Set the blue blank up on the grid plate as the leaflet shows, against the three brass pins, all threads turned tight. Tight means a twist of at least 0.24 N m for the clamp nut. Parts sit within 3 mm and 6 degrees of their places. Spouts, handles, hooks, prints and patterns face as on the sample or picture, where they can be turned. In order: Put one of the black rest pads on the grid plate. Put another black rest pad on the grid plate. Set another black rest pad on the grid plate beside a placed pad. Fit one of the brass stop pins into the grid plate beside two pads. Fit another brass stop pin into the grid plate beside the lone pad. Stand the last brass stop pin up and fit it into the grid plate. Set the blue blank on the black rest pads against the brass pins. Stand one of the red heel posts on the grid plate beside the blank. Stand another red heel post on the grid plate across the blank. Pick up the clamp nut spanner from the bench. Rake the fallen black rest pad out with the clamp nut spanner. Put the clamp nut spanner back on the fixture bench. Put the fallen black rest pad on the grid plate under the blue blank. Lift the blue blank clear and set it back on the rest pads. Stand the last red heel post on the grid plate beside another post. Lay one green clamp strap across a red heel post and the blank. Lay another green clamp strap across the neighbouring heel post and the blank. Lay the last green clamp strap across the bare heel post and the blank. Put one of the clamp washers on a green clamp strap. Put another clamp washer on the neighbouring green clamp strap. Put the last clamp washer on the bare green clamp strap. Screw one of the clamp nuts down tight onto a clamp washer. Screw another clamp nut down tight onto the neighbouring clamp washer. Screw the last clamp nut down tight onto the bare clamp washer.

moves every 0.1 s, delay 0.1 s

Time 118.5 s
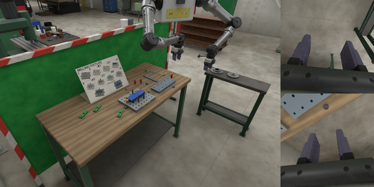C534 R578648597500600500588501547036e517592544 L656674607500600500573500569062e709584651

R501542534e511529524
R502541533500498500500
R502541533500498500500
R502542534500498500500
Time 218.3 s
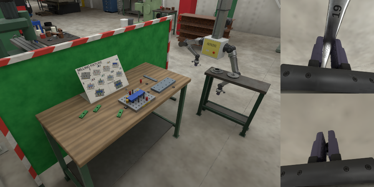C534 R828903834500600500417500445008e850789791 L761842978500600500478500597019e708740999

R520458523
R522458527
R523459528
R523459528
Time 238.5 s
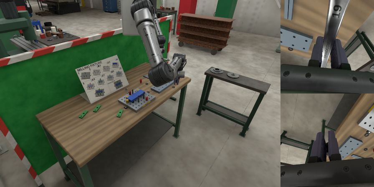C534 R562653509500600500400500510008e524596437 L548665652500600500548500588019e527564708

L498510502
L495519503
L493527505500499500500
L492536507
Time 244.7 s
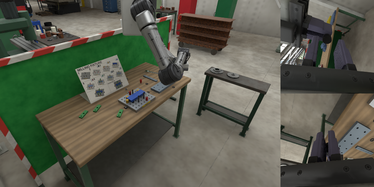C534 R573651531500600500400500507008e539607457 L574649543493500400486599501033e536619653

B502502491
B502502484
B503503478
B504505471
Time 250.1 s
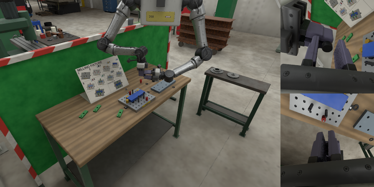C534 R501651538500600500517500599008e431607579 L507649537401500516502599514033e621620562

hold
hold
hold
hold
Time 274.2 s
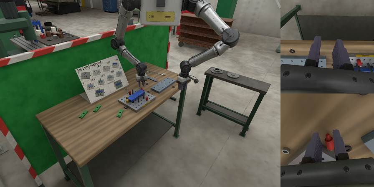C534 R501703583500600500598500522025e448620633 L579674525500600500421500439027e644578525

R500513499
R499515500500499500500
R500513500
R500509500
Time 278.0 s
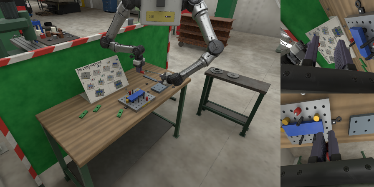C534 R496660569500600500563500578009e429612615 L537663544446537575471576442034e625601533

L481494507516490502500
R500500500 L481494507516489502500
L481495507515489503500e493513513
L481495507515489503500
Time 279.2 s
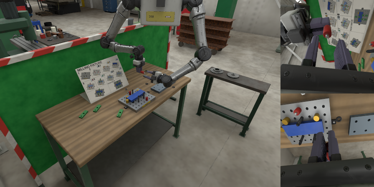C534 R497660569500600500563500578009e429613615 L512658557423500564478594474034e614616549

L498500502
hold
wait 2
B501499500
B507495503
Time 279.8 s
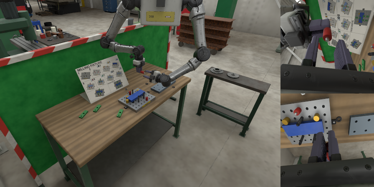C534 R497660569500600500563500578009e429613615 L511658557423500564478594474034e613616549

B519488507
B532480512
B541472516
B545468518
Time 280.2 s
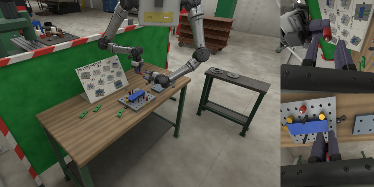C534 R490660560500600500561500579009e419613601 L505658548421500561479594473034e605616541

B545469517
B540472515
B531477512
B519486508
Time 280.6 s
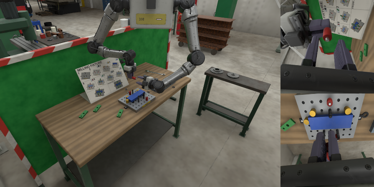C534 R477660541500600500557500582009e405613580 L492658530418500558480594472034e594616529

hold
L503501502
hold
hold
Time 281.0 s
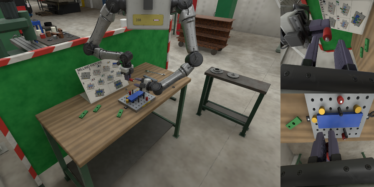C534 R475660538500600500556500583009e404613578 L490658527418500557480594472034e593616528

hold
hold
L497500502
L494500504
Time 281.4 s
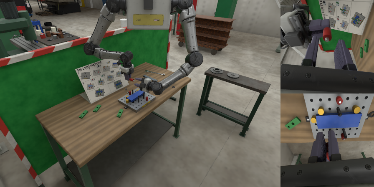C534 R475660538500600500556500583009e404613578 L490658527418500557480594472034e593616528

L491500507500499500500
L489500509
L487500509
L487499508
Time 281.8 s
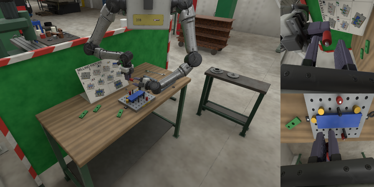C534 R475660538500600500556500583009e404613578 L486658530417500556481594472034e590618530

L490500507
L493500505
L496500503
hold
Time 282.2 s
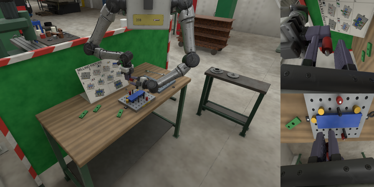C534 R475660538500600500556500583009e404613578 L482658533417500556480594472034e588618530

hold
L500500500500500499466
hold
hold
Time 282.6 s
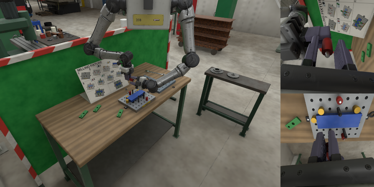C534 R475660538500600500556500583009e404613578 L482658533417500556481594472034e588618530

hold
hold
hold
hold
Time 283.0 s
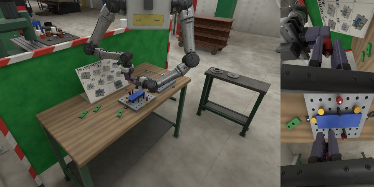C534 R475660538500600500556500583009e404613578 L482658533417501556481594472019e588618530

hold
hold
hold
L501500500
L501500501
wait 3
R500500500500500500515
hold
hold
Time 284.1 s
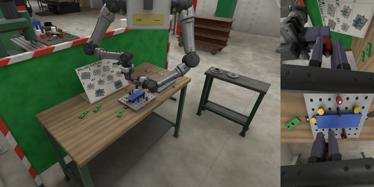C534 R475660538500600500556500583012e404613578 L482658533417500556481594472019e588618531

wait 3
R500500500
hold
hold
L505500496
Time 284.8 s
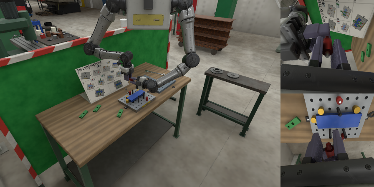C534 R475660538500600500556500583024e404613578 L482658533417501556481594472019e588618530

L511500492
L516503489498501500500
R499500499500501500520 L518505488495503499500e508492488
R495502497500502500500 L514508491488508497500
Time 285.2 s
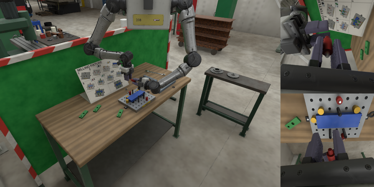C534 R475660538500600500556500583024e404613578 L488659530418503558481593469019e592616528

R489506494500505500500 L509509494481512494500
R477511489500510500500 L506510497479514493500
R468515484500514500500 L506511497479514493500
R461518479500516500500 L506513496478514494500
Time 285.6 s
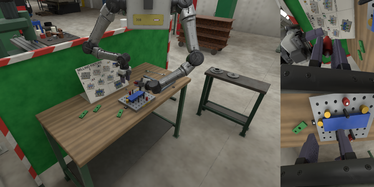C534 R466664533500600500567500574044e399609579 L492664527432529568481582446019e591610518

R458520477500518500500 L506513497478515494500
R457520477500519500500 L505512496479515493500e490482474
R456520477500519500500 L505512495479514493500e489481474
R456520477500519500500 L506512495478514494500
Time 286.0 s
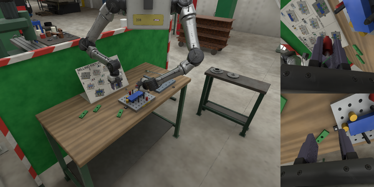C534 R447673523500600500585500553044e394605580 L494669526451557566474563427019e587603507

R457520477500520500500 L506512496479514494500
R457521477499519501500 L506512495479514493500
R456521476499519501500 L506512493479514493500
R457520477500519500500 L506511493478514493500
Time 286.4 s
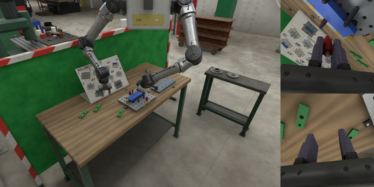C534 R428683513500600500597500526044e393604579 L497675523471580553462541417019e581597500

R457520477500519500500 L506511494478514493500
R457520477500519500500 L505511494479514494500e479487488
R457520477500519500500 L504510493479514494500
R456520477499519501500 L504510493478514493500
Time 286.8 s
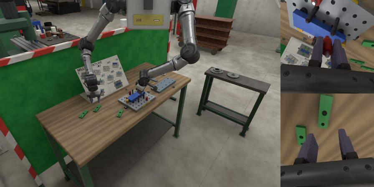C534 R410691503501600500600499497044e395606573 L499680521488595528447518417019e572591495

R457520477499519501500 L505510494479514493500
R462519480500518500500 L504512495482512494500
R468517482500515500500 L503515494485509496500e489509509
R480515489500509501500 L502522496492505498500e497519516
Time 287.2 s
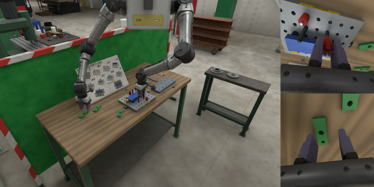C534 R393700494501600500596499471044e400608562 L501685518499600502434501425019e565592496

R492513496 L503528498497502499500
R499508499 L502525500
L500517500
L499508500
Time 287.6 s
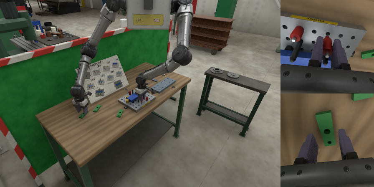C534 R391703493500600500595500468044e403609558 L501695517500600499433499426019e564599502

hold
R500500500
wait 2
L500501500
L500503499501500500500
L500504500
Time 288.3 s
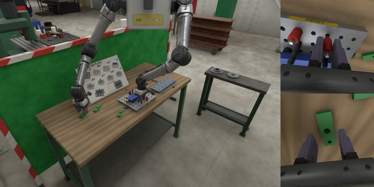C534 R391703493500600500595500468044e403609558 L501696517500600500433499426019e563599502

L500504500
L500505500
L500505500
L500505500
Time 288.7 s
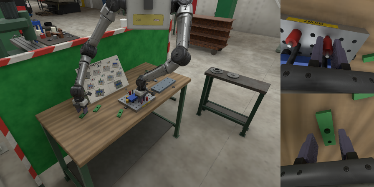C534 R391703493500600500595500468044e403609558 L501699517500600500433500426019e563600504

L500505500
L500505500
L500504500500500499510
L500502500500500499509
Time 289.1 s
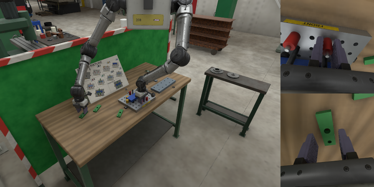C534 R391703493500600500595500468044e403609558 L501701517500600500433500426019e562601505

L500501500500500500500
hold
hold
hold
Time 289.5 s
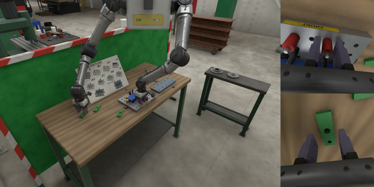C534 R391703493500600500595500468044e403609558 L501701517500600500433500426028e562601505

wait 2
R500503500
R501507501
R501511501
R501514501500500499500
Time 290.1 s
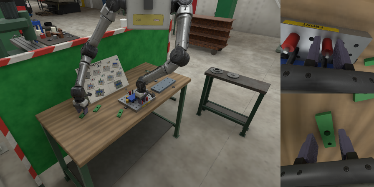C534 R391706493500600500595500468044e405610557 L501701517500600500433500426028e562601505

R501512500
R500508500
hold
R500501500
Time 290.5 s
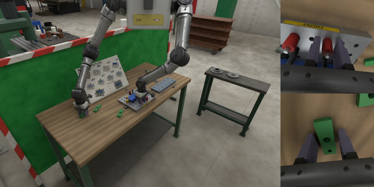C534 R391710493501600500595499468044e407611553 L501701517500600500433500426028e562601505

hold
R500501501500500500460
R500500500500500500460
R500500500500500500460
hold
R500500500500500500460
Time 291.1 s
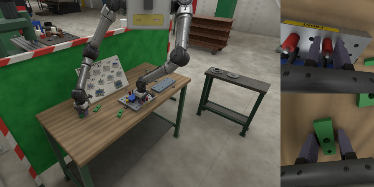C534 R391710493501600500595499468032e408611553 L501701517500600500433500426028e562601505

R500500500
hold
hold
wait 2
R501494500 L500494500
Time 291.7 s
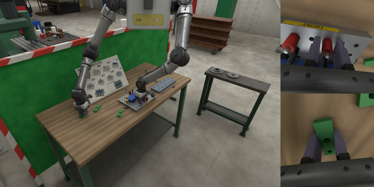C534 R391710493501600500595499468027e408611553 L501701517500600500433500426028e562601505

R504487501 L501487500
R515484504500495500500 L503478500
R529483508500490500500 L508472500
R542485511500487500500 L522474500
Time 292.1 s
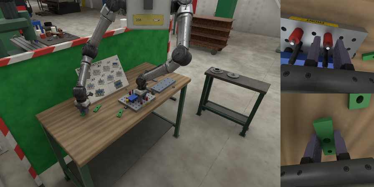C534 R398704495500600500597500476027e403610562 L503692517500600500433500426028e566597500

R548487513500485500500 L535480499e533483485
R553488514500484499500 L546485499e540484488
R552488514500484499500 L550489499e550490497
R551488515500483500500 L552491500e556495505
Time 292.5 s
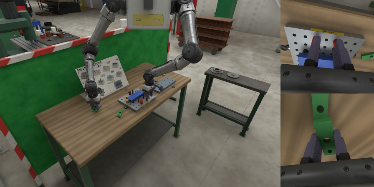C534 R419698501500600500600500499027e403611570 L521685517500600500433500426028e584591496

R552488515500483500500 L552491501
R552488514500484499500 L552491500
R552488513501484499500 L551490499e553488513
R552488513501483500500 L552490499e554487517
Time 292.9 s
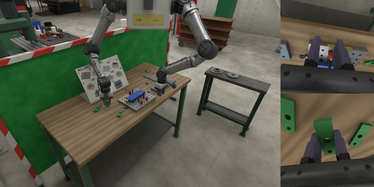C534 R442693507501600500597499524027e406614573 L543681517500600500433500426028e607586500

R552488514500484500500 L553491500e549483517
R552487514500484500500 L551491499e549483523
R552488514500484500500 L550491499e547481525
R552488514500483500500 L548491500
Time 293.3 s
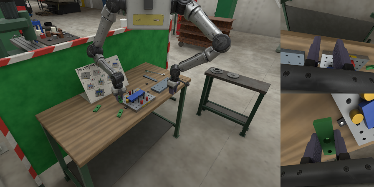C534 R465688514500600500588500547027e412617572 L566677517500600500433500426028e629579509

R551488514500483500500 L541492499e534481521
R551487514500484499500 L529495500e524489519
R550489514501485499500 L518497501e515494514
R541495511500487500500 L508499499e507498507
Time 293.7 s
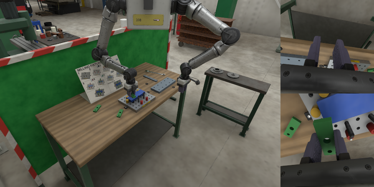C534 R487683520501600501574499567027e423622569 L579674517500600500432500426028e640573517

R531502508500489500500
R517508505 L499500500
R507511502
R501507500500500500500
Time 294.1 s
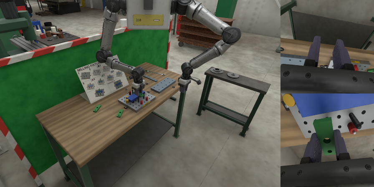C534 R496686522500600501568499574027e429624567 L580674517500600500433500426028e640573517

R500502500
hold
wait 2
R500501500
R500502500
